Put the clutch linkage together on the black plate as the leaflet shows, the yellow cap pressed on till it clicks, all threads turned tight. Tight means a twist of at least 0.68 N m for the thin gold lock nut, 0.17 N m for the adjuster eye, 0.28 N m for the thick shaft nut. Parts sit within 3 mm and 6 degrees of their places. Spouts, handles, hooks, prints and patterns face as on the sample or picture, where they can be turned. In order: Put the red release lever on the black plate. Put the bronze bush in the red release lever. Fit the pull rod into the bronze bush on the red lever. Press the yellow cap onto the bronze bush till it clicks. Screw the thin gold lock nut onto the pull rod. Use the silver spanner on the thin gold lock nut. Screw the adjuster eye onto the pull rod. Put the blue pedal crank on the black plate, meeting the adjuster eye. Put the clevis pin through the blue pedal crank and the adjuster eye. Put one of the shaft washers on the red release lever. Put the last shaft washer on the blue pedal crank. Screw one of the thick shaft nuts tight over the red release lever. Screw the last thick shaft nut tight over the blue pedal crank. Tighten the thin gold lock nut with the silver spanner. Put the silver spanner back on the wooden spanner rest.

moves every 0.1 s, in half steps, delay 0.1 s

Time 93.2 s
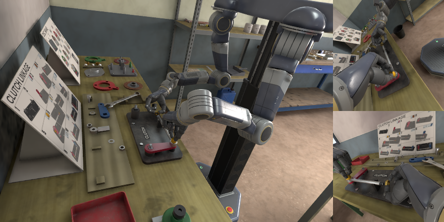C531 R507624444519557420408482465006t518531607i518561608m507544567r490541560l478541554e592600524 L526615398498600502535502406002t515461624i524444626m506446622r490458560l478460554e595596397

hold
hold
R501500497499496498500
R501502493497494497500
R503504490497494497500
R504504490497494499500
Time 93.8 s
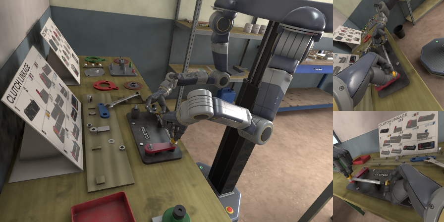C531 R508624443522555420409483463006t518531607i518561608m507544567r490541560l478541554e590600524 L526615398498600502535502406002t515461624i524444626m506446622r490458560l478460554e595596397

R504502488
R504500488500498500500
R504500490
R503500492
R501500493
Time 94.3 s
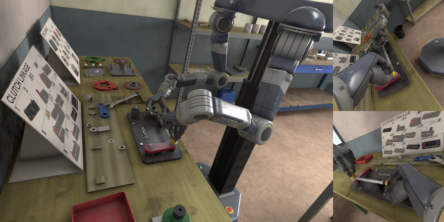C531 R509624440524555420410483461006t518531607i518561608m507544567r490541560l478541554e589600524 L526615398498600502535502406002t515461624i524444626m506446622r490458560l478460554e595596397

hold
R500502496
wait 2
Rt500501499i500497499r500500501
Ri500499500r500500501
Rt500499500i500501500r500500499
R501500497t500497500i500502500r500500499
Rt500496500i500504499
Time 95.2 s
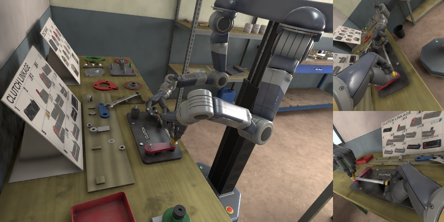C531 R509625440524555420410483461007t518531606i518562608m507544567r490541560l478541554e589600525 L526615398498600502535502406002t515461624i524444626m506446622r490458560l478460554e595596397

Rt500495501i500505500
Rt499497500i499505500m500500503r500500502l500500502
Rm500499505r500499505
Rm500499505l500500503
Rm500500504r500499504
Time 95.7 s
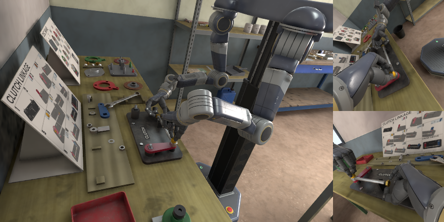C531 R509624440524555420410483461015t517526607i517568608m507543571r490540562l478540556e589600525 L526615398498600502535502406002t515461624i524444626m506446622r490458560l478460554e595596397

Rl500500502
Rr500500502
Rl501499502
R500500500
R500498504
R497494510
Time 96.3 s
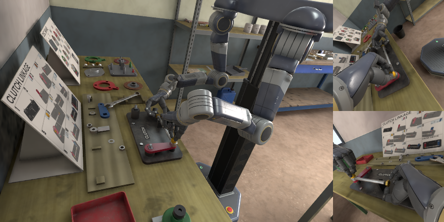C531 R509624440524555420410483461015t517526606i517568608m507544574r490540566l479540559e589600525 L526615398498600502535502406002t515461624i524444626m506446622r490458560l478460554e595596397

R494488518
R492484523
R492482527
R492482527
R495486519
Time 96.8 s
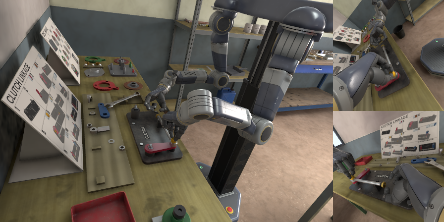C531 R507620446524555420410483461015t517526606i517568608m507544574r490540566l479539559e590600524 L526615398498600502535502406002t515461624i524444626m506446622r490458560l478460554e595596397

R496492510
R497496503
hold
R500500500
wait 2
Rt501497504i499504505
Rt501488513i498515514
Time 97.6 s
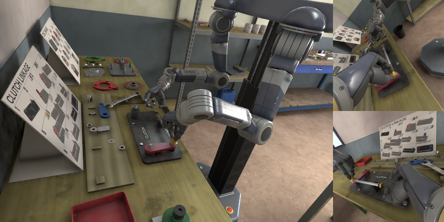C531 R506619448524555420410483461015t517526607i517568608m507544574r490540566l479539559e590600523 L526615398498600502535502406002t515461624i524444626m506446622r490458560l478460554e595596397

Rt502475517i498529516
Rt500468513i499532510
Rt499473504
Rt497485499i501509499
hold
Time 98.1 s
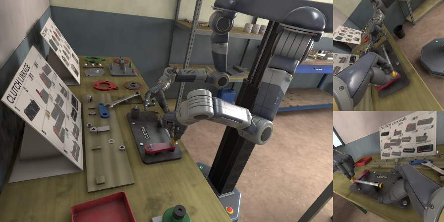C531 R506619448524555420410483461068t517491624i515604624m506544574r490540566l479539559e590600523 L526615398498600502535502406002t515461624i524444626m506446622r490458560l478460554e595596397

hold
hold
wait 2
Re496500512
hold
Re492500518
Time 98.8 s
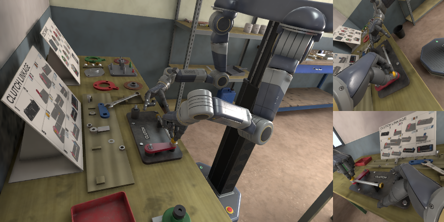C531 R507619448524555420410483461072t515488623i515605624m506544574r490540566l479539559e590600525 L526615398498600502535502406002t515461624i524444626m506446622r490458560l478460554e595596397

Re492502523
R501500497
Re493500516
Re491498521
Re493500520
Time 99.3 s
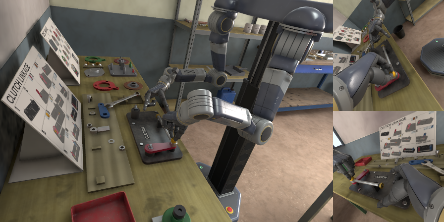C531 R506619448524555420410483461072t515488623i515605624m506544574r490540566l479539559e588600530 L526615398498600502535503406002t515461624i524444626m506446622r490458560l478460554e595596397

Re492500518
Re492498518
Re492498518
Re491498519
Re491498519
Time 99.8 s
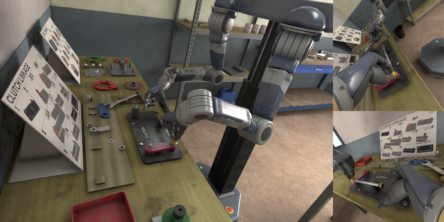C531 R506619448524555420410483461072t515488623i515605624m506544574r490540566l479539559e586600535 L526615398498600502535502406002t515461624i524444626m506446622r490458560l478460554e595596397

Re489498522
Re488498522
Re486496525
Re485496526
Rt500502501e484494528
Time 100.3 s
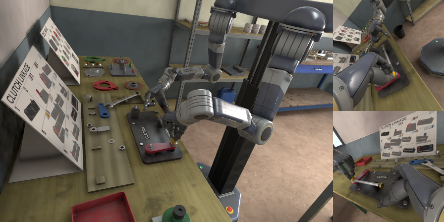C531 R506619448524555420410483461072t515488623i515605624m506544574r490540566l479539559e582599542 L526615398498600502535502406002t515461624i524444626m506446622r490458560l478460554e595596397

R502500499501502502500t500514502i500492502
R504498498504502505500t500517501i500489501e495494519
R507496495511506511500t500513500i500485501
R510494494516510517500t500509499i500488500
R515492494517514521500t500513500i500488500
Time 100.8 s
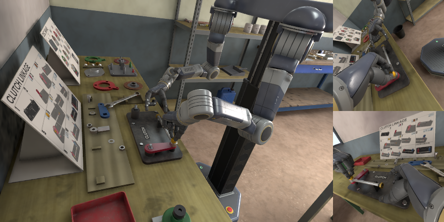C531 R507618448518560422409480463049t515504624i515592625m506544574r490540566l479539559e581597548 L526615398498600502535502406002t515461624i524444626m506446622r490458560l478460554e595596397

R517492493521514524500t500515500i500487500
R518490491521514526500t500513500i500488500
R516490491521516526500t500510500i500488500
R517492493522516528500t500508500i500488500
R516494491524516527500t500498500i500499500
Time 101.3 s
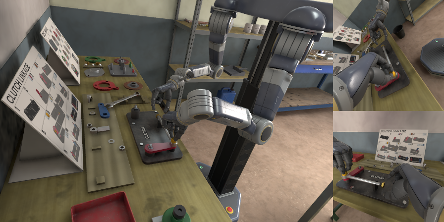C531 R511616447492575435411465470022t515521624i515573625m507544574r490540566l479539559e590596546 L526615398498600502535502406002t515461624i524444626m506446622r490458560l478460554e595596397

R516494491524516527500t500503499i500494499m500500499r500500498l500500499
R515492489522514528500t500502500i500497500m500500501r499500500l500499500
R517492489521514526500e517500484
R517494489523516525500t500503500m500500501r500500501l500500501e504502490
R516494491522516528500i500497500e496504491
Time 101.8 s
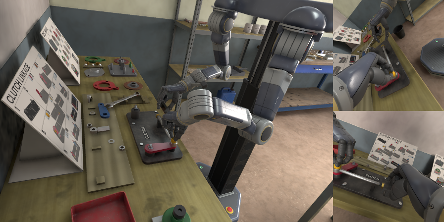C531 R514615445464582455418449474015t515525624i516567625m507544574r490540566l479539559e597596540 L526615398498600502535502406002t515461624i524444626m506446622r490458560l478460554e595596397

R514494492522514528500t500507499i500493498m500500497r500501498l500501498
R511496491518514527500t500502500i500497499m500500499r500500499l501500500
R510500492512512530500t500500501i500502500m499500500r500500501
R509508496504508531500r500500501l500500501
R506514498497506534500i499503501m500500501
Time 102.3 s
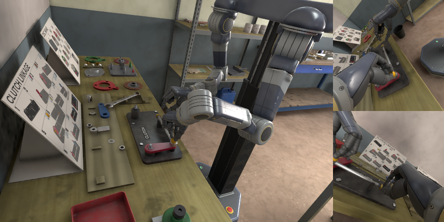C531 R517614444438574473431433475011t515528624i516564625m506544574r490540566l479539559e593597539 L526615398498600502535503406002t515461624i524444626m506446622r490458560l478460554e595596397

R504518498492504533500
R502518499488500535500
R502520499488500535500
R502520499487500536500
R500520500488500533500
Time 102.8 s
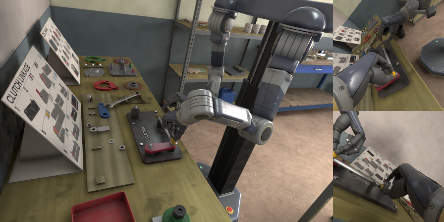C531 R517618444417547469456412484013t515527625i515566626m507544574r490540566l478539559e586599538 L526615398498600502535502406002t515461624i524444626m506446622r490458560l478460554e595596397

R499518498489500531500
R499514498490500523500
R502510499495500515500
R500506500499500507500
R499502498499500503500
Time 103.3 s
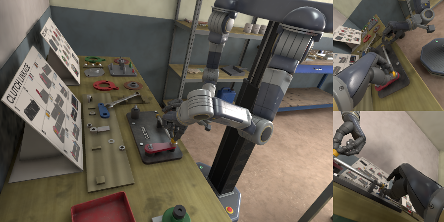C531 R517621444409525466477403492013t515527625i515566626m507544574r490540566l478539559e580601533 L526615398498600502535503406002t515461624i524444626m506446622r490458560l478460554e595596397

hold
hold
R500500500
hold
hold
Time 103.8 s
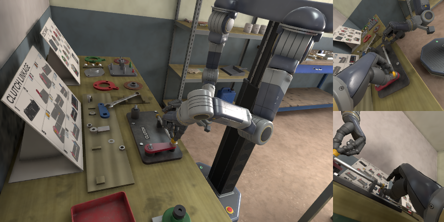C531 R517621444409524466477403492013t515527625i515566626m507544574r490540566l478539559e580601533 L526615398498600502535503406002t515461624i524444626m506446622r490458560l478460554e595596397

R500502500
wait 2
R497500499
R492502497
R487504495
R479506491
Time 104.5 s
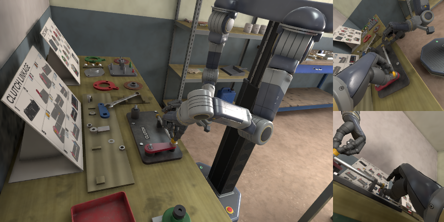C531 R516621444409524465477403492013t515527625i515566626m507544574r490540566l478539559e579601533 L526615398498600502535503406002t515461624i524444626m506446622r490458560l478460554e595596397

R472506490
R473506492
R480506493
R490502496
hold
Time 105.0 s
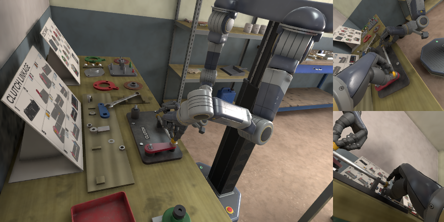C531 R510622441409524465478403492013t515527625i515566626m507544574r490540566l478539559e576602530 L526615398498600502535503406002t515461624i524444626m506446622r490458560l478460554e595596397

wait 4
R501500497
hold
hold
hold
R499500498503500492500t500507500i501494500
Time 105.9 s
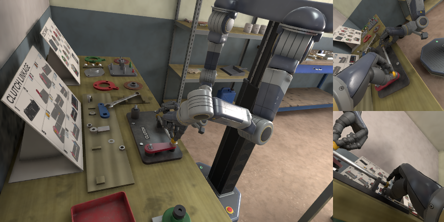C531 R510622441409524466477403492013t515527625i515566626m507544574r490540566l478539559e576602530 L526615398498600502535503406002t515461624i524444626m506446622r490458560l478460554e595596397

R499498498505500485500
R500496500504500490500t500507500
Rt500503499
Rt501510497i501492498m500500499r500500499l501500499
R499500498501500497500t501517494i502484495m500500497r500500497l501500497
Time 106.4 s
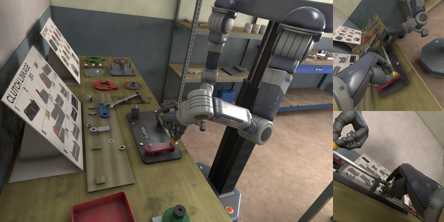C531 R510622441411531466471405489007t515531625i516562626m507544574r490540566l478539559e578602532 L526615398498600502535503406002t515461624i524444626m506446622r490458560l478460554e595596397

R497500499505500485500t502523492i503480492
R496496500508500473500m500500497r500500497
R496492500516502459500i504480492m500500497r500500497l500500498
R493492499520502449500m500500497l500500498
R493492499520500444500i503482493m500500497r500500497l501501498
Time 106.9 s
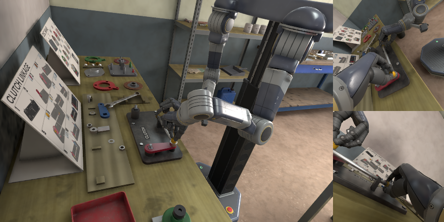C531 R510622441422555471448416481005t516531625i517559625m507544570r490540562l479540556e584600535 L526615398498600502535503406002t515461624i524444626m506446622r490458560l478460554e595596397

R493492499520498444500m500500497r500500497l501501498e522498485
R492492497519498447500e506504467
R490494496519500447500m500500497r500501497l500500498e463510463
R490496496522500443500
R490500496523498441500m500500497l500500498
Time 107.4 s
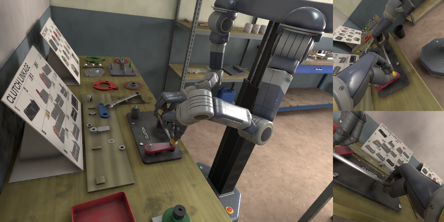C531 R509621441459590484415456470006t516530625i516559625m507544566r490541558l479541553e578602528 L526615398498600502535503406001t515461624i524444626m506446622r490458560l478460554e595596397

R490502496523498441500
R490502496523498441500t502525491i503484494m500501498r499501499l500501499
R490502496523500441500
R490502496523500439500
R490502496523500439500r500502499
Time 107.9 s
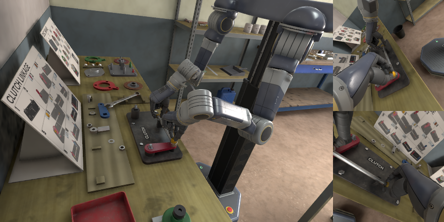C531 R508622440512599504407513465007t516531625i517559625m507545563r490542556l478541551e546598515 L526615398498600502535502406001t515461624i524444626m506446622r490458560l478460554e595596397

R490502496523500441500
R490504496523500441500
R490504496521500442500
R492504497519502451500
R494504496515502462500
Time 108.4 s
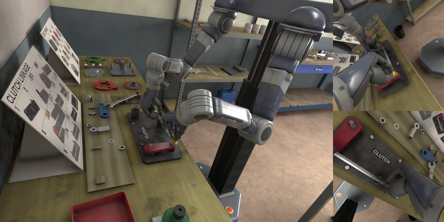C531 R508622440561576523429565472007t516530625i517559625m507545563r490543556l478541551e529586502 L526615398498600502535502406001t515461624i524444626m506446622r490458560l478460554e595596397

R497502497508500477500
R497500499503500492500
hold
hold
Rt501515496i501490497
R499500498t500503500i500498500
